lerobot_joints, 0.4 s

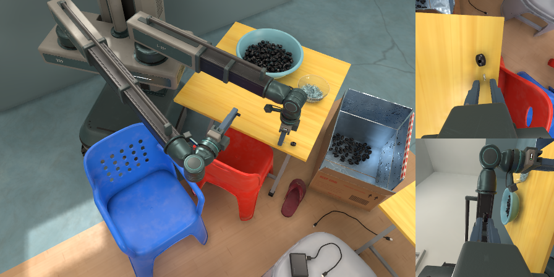R joints -52 217 235 90 -111 0, 353 570 802, -96 29 0, 0 0 -100, 8. L joints 71 95 122 0 -90 12, 249 756 563, 0 0 -100, 99 -12 0, 20. Torso joints 313. Camera 1040 642 1693, -54 -12 -84, -25 97 2
{"right_j1.pos": -51.6, "right_j2.pos": 217.3, "right_j3.pos": 235.4, "right_j4.pos": 90.1, "right_j5.pos": -111.3, "right_j6.pos": -0.3, "right_grip.pos": 10, "left_j1.pos": 71.3, "left_j2.pos": 94.7, "left_j3.pos": 122.4, "left_j4.pos": 0.2, "left_j5.pos": -89.8, "left_j6.pos": 11.6, "left_grip.pos": 24, "t1.pos": 313.5}

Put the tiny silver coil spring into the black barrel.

{"right_j1.pos": -51.6, "right_j2.pos": 217.3, "right_j3.pos": 235.4, "right_j4.pos": 90.1, "right_j5.pos": -111.3, "right_j6.pos": -0.3, "right_grip.pos": 0, "left_j1.pos": 71.3, "left_j2.pos": 94.7, "left_j3.pos": 122.4, "left_j4.pos": 0.2, "left_j5.pos": -89.8, "left_j6.pos": 11.6, "left_grip.pos": 8, "t1.pos": 313.5}
